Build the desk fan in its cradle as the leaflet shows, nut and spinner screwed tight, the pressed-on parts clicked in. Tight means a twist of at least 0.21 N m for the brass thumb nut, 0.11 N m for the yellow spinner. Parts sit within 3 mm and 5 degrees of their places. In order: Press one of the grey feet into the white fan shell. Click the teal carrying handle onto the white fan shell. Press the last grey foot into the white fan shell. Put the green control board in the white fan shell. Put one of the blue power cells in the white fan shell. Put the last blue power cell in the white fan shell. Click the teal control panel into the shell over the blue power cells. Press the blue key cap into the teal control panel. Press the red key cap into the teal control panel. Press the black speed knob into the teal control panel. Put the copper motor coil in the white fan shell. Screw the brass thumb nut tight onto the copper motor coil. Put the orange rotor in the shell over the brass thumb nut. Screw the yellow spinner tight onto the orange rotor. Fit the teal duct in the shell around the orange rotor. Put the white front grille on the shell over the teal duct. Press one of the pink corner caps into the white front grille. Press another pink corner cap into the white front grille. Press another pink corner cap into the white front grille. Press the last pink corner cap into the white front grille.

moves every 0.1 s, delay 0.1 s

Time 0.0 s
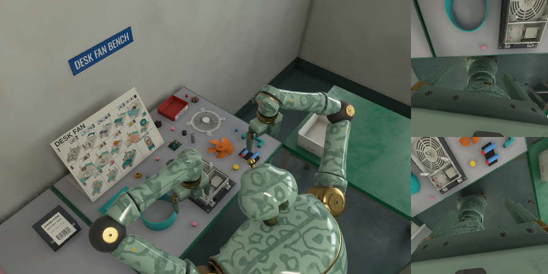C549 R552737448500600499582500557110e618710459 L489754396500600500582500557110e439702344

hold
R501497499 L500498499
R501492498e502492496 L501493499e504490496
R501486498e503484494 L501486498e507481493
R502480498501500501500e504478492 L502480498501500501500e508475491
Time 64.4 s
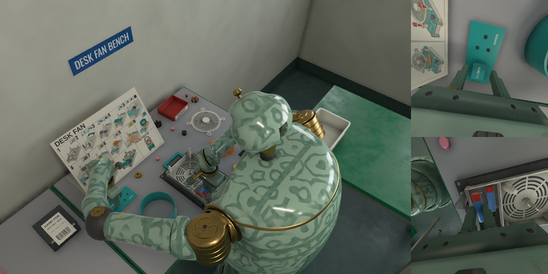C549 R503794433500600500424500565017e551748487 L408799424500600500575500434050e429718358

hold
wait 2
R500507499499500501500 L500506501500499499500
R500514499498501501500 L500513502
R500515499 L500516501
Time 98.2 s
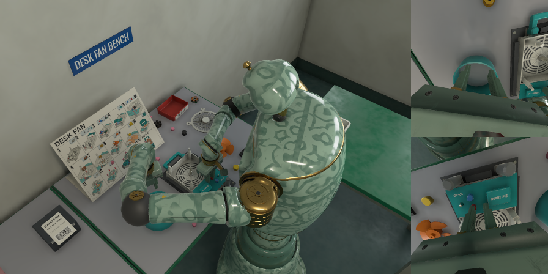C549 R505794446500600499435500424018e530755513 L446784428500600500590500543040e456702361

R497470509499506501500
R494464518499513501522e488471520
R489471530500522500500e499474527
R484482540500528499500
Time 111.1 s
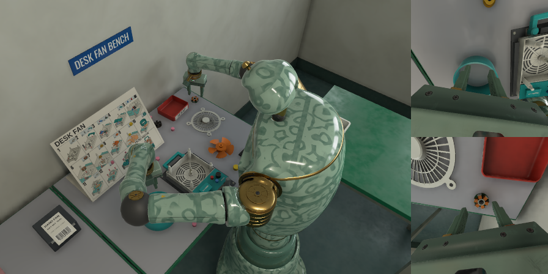C549 R486799581500600500404500528056e549733545 L446784428500600500590500543040e456702361

R495517498
R497516499500499500500
R500511500
R500505500
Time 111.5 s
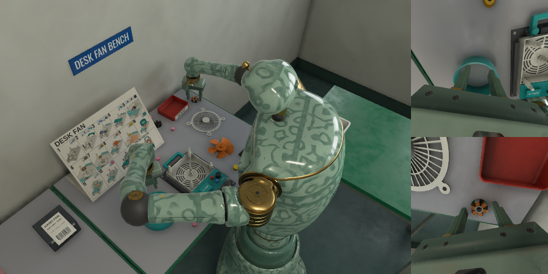C549 R485807580501600499403501525056e544735542 L446784428500600499590500543040e456702361

hold
hold
R501499500500500500473
hold
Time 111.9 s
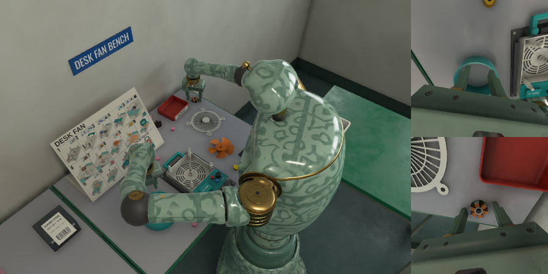C549 R485807580500600499403501525039e543736541 L446784428500600500590500543040e456702361

hold
hold
R500498499
R500488497
R500477493
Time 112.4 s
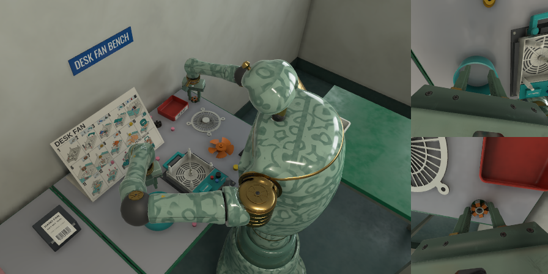C549 R485807580500600499403501525039e543736541 L446784428500600499590500543040e456702361

R500469482500502500500
R501467469499504500500
R501473458499505500500
R500482452499505500500
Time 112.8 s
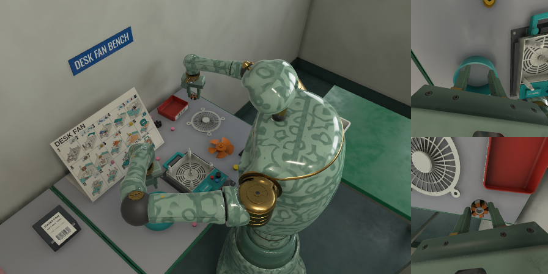C549 R485795573500600500404500528039e552734546 L446784428500600499590500543040e456702361

R499488448499505500500
R500491447500506500500
R500493446500506500500
R500493446499506500500
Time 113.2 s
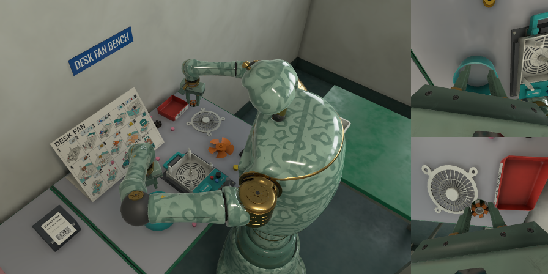C549 R485789552499600500406499535039e557734548 L446784428500600499590500544040e456702361

R499493447499506500500
R499493448499505500500
R499492447499505500500
R499492447500506500500
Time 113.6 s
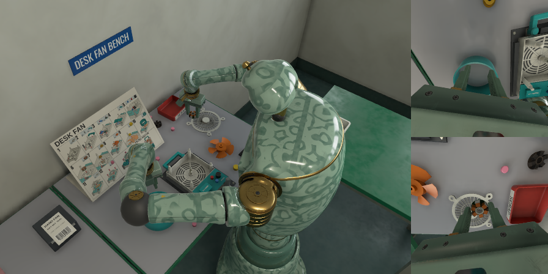C549 R485786527499600500410500544039e554734546 L446784428500600499590500543040e456702361

R499492447500506500500
R499492447500506500500
R499492448499505500500
R499493448499505500500
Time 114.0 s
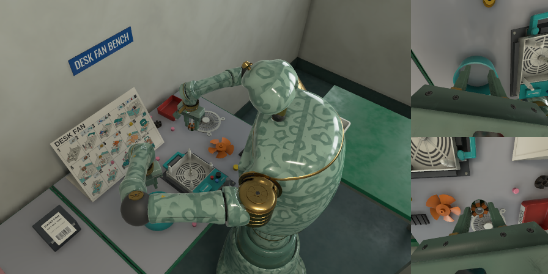C549 R484783507500600500414499551039e547735543 L446784428500600499590500543040e456702361

R500494448500506500500
R500496447500506500500e469503479
R499500448500506500500e470506475
R499506449500506500500
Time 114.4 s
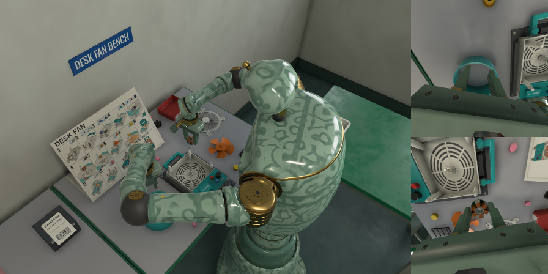C549 R484781484500600500418500557039e534735536 L446784428500600499590500543040e456702361

R500512453500505500500
R500517459499504501500
R500518473
R501516486
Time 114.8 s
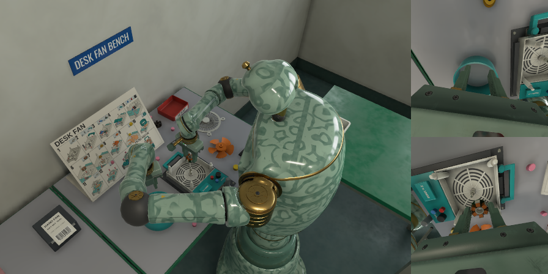C549 R484786464500600501423500564039e523739524 L446784428500600499590500543040e456702361

R501510496500501500500
hold
hold
hold
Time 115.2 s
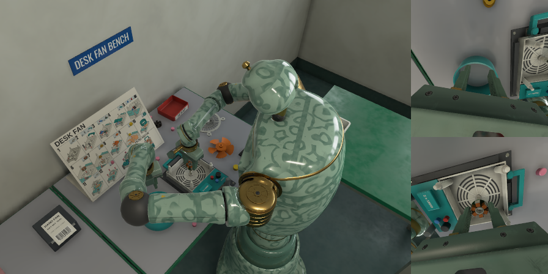C549 R484790460500600500424500565039e523742521 L446784428500600500590500543040e456702361

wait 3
R500506498499500500500
R500512498e507513496
R501513498499500501500
R501511498499500501500
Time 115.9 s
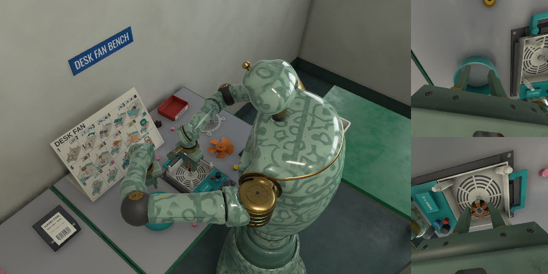C549 R484794460500600499424501565039e525746520 L446784428500600500590500543040e456702361

R500509499
R500508499
R500510499
R501512500
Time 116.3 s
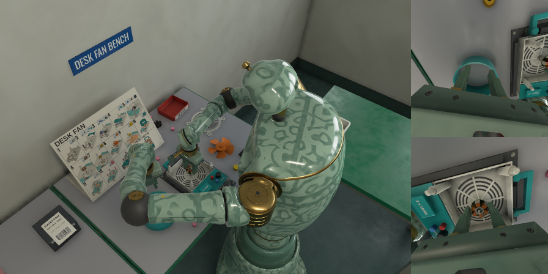C549 R484798459500600498424501565039e527749518 L446784428500600500590500543040e456702361

R501512500
R501511500
R501507500
hold
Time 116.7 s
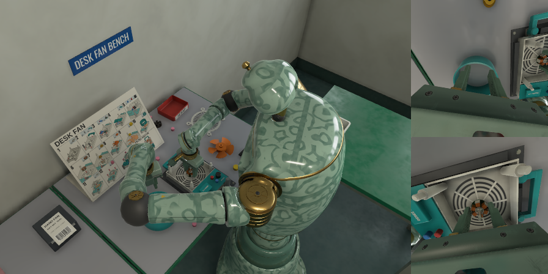C549 R484803459500600498424501565039e528751518 L446784428500600500590500543040e456702361

hold
R501501499500500500510
R501501499500500500507
hold
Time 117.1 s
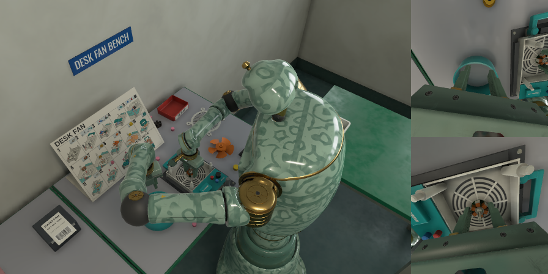C549 R484803459499600498424501565049e529751518 L446784428500600500590500543040e456702361

R500499500
R500492501
R500480501
R502469506500500500488
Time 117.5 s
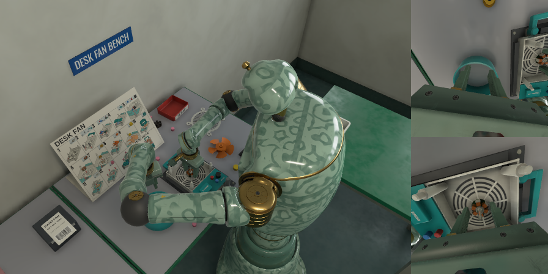C549 R484799459499600498424501565046e527749519 L446784428500600500590500543040e456702361

R506464516500499500500
R509463526500498499500
R512466532501497499500e510476529
R513475535501497499500e517483528
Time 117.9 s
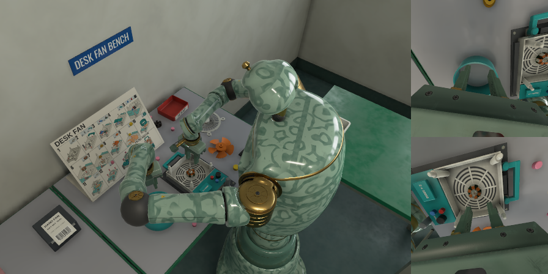C549 R487784469499600498422500563034e529739529 L446784428500600500590500543040e456702361

R514489536501497499500
R513506535501497499500
R512522533501497499500
R512531529501497499500
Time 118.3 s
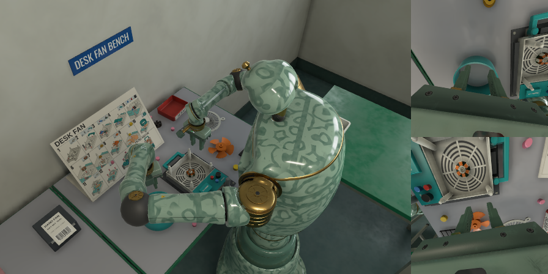C549 R492784482500600499420500559034e537737537 L446784428500600500590500544040e456702361

R510530524500498500500
R507521516
R503509507501499500500
hold
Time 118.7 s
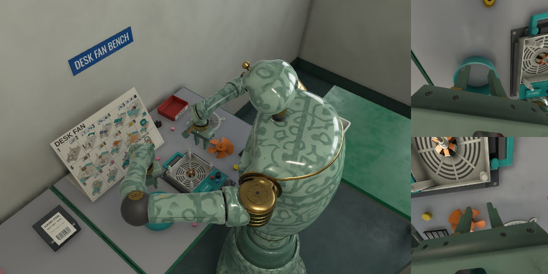C549 R495795491500600499418501558034e549742540 L446784428500600500590500544040e456702361

R500500500
hold
B500501496
B499504483
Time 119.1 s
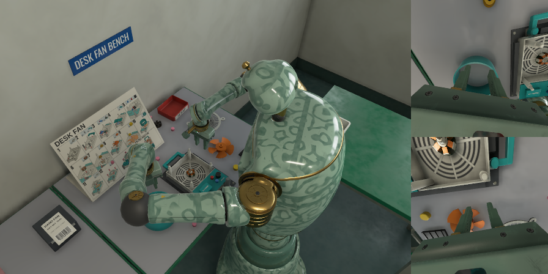C549 R495795492500600500418500557034e549742540 L446784429500600500590500543040e455702362

B498508466
B497512451
B496515441
B496517435
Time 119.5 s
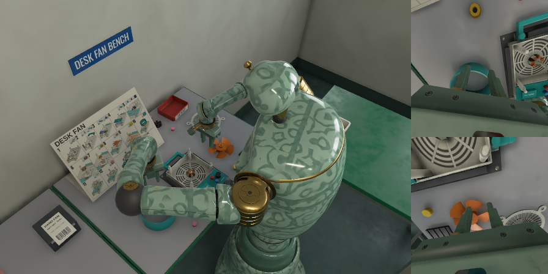C549 R504795495500600500425500566034e560742538 L448784438500600500594500533040e451702369

B496517434
B497515440
B497512450
B498508465
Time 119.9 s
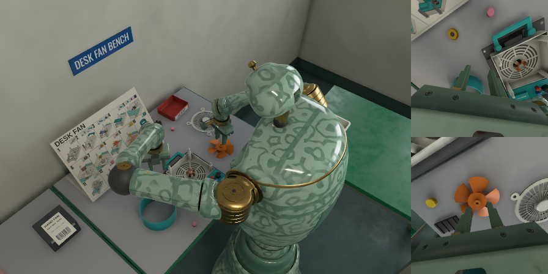C549 R520795500500600500440500580034e586742529 L454784455500600499599500513040e442702389

B499504482
hold
hold
hold
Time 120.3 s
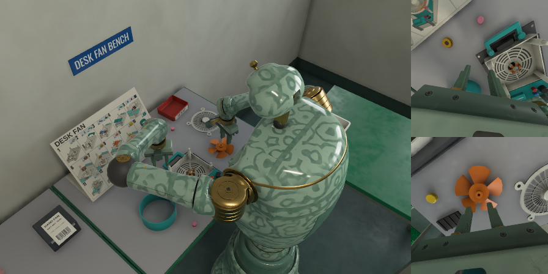C549 R523795500500600500442500582034e590742527 L455784458500600499600500510040e441702392

hold
L494498500
L486497501
L478505502
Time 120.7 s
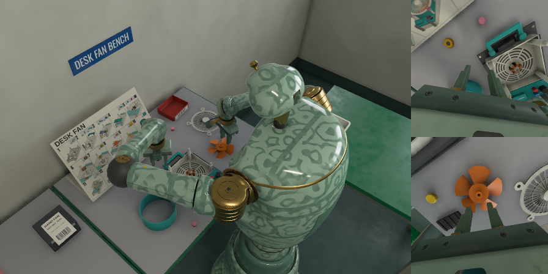C549 R523795500500600500442500582034e589742528 L453783458500600500599500510040e441702391

L473516503500501500500
L469523503
L466525503
L467525503
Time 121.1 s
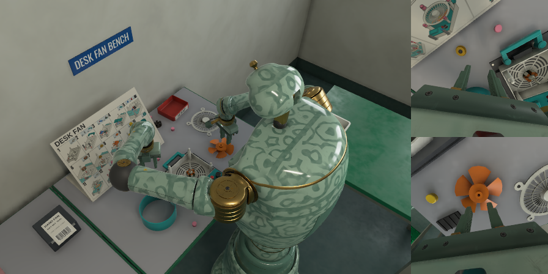C549 R523795500500600500442500582034e589742528 L441791459500600499600500509040e441707392

L470523503
L476517503501501501500
L483512502
L492506501
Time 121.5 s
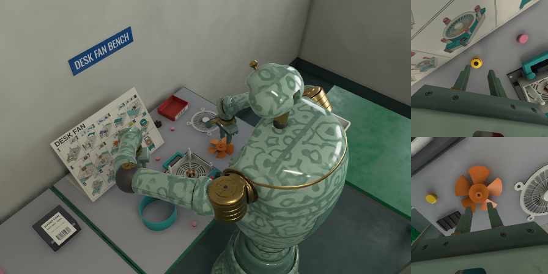C549 R522795500500600500442500582034e589742528 L429800461500600500600500508040e443716395

hold
hold
hold
hold
L500505500
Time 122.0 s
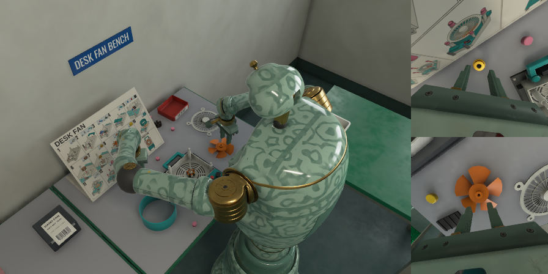C549 R523795500500600500442500582034e589742528 L428801461500600500600500508040e444717396

L499512501500500499500
L499514501
L499512501
L500509500
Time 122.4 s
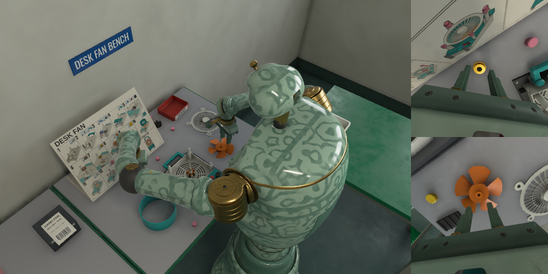C549 R522795500500600500442500582034e589742528 L427805461501600500600499508040e446721398

L500505500500500500474
hold
hold
hold
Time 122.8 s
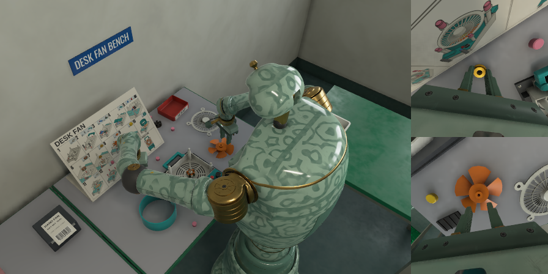C549 R523795500500600500442500582034e589742528 L427807462501600500600499508024e446722398

L501498500500499501500
L506488500500497501500
L512476500500494500500
L525468500500487500500e491472491
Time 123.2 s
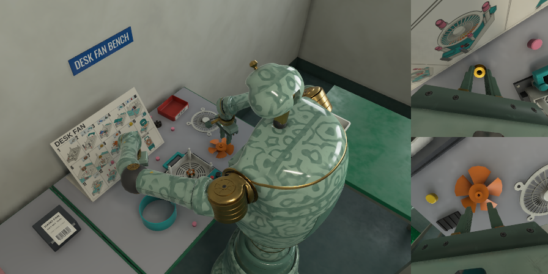C549 R522795500500600500442500582034e589742528 L429804462500600500599500511024e445718396

L539467499500480500500e491468493
L546467499500476499500
L548468499500474499500
L549470499499474499500
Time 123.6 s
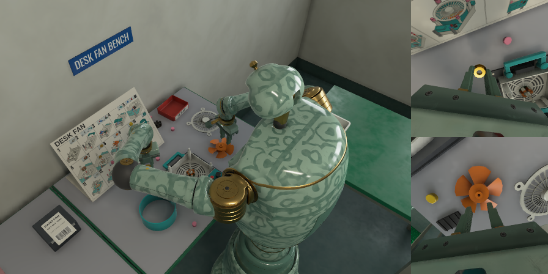C549 R523795500501600500442500582034e589742528 L443792461500600501593500536024e442708394

L551475499499474499500
L554486500500472500500
L555498499500471500500
L553508499500471499500
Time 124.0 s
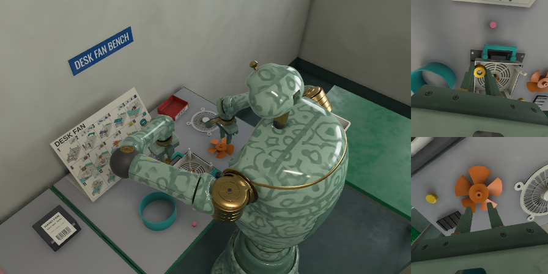C549 R523795500500600500442500582034e589742528 L467782461499600500568500573024e444696400

L548514499500474499500
L535518499500482500500
L520517500500489500500
L508510500
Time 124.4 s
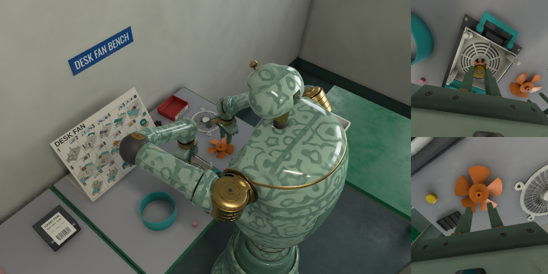C549 R523795500500600500442500582034e589742528 L484789460499600500541501591024e449697409

hold
hold
hold
hold
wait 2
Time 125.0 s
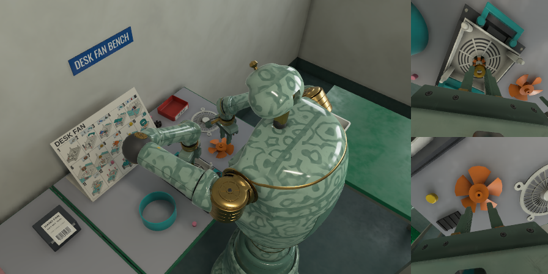C549 R523795500500600500442500582034e589742528 L485790461500600500539500592024e449698410

L500506499
L500513499
L499514499
L499513499501500500500
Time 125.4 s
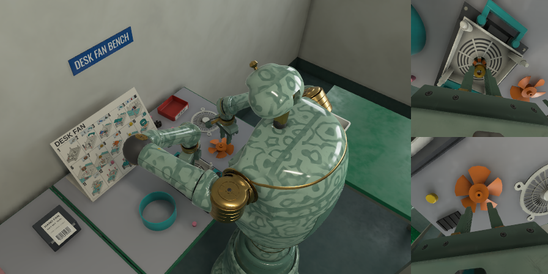C549 R523795500500600500442500582034e589742528 L485794460500600500539500592024e450700410

L500511499
L500508499
L500505500
L500503500
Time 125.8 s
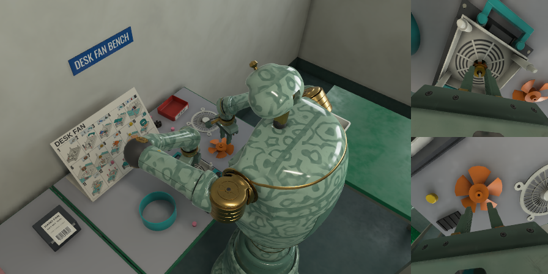C549 R523795500500600500442500582034e589742528 L485799460500600500539500592023e450704410

hold
hold
L499501500500523500500
L499501500500547500500
L500501499500556500500
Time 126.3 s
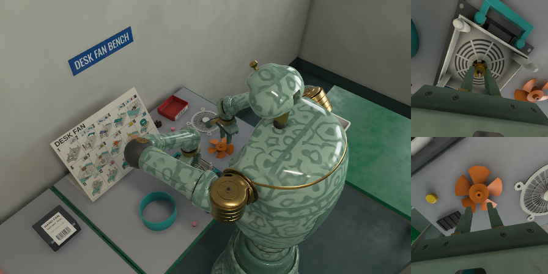C549 R523795500500600500442500582034e589742528 L485799460500600500559499581023e449706409

L500501499500557500500
L500501499500558500500
L500501499500558500500
L500501500500557500500
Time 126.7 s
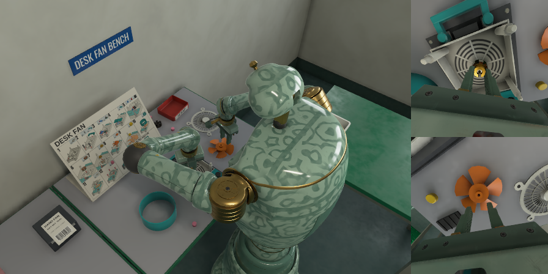C549 R523795500500600500442500582034e589742528 L485799460501600501598499520023e448708408

L500501500500557501500e500505498
L500501499500557501500
L500501499500558500500
L500501499500557500500
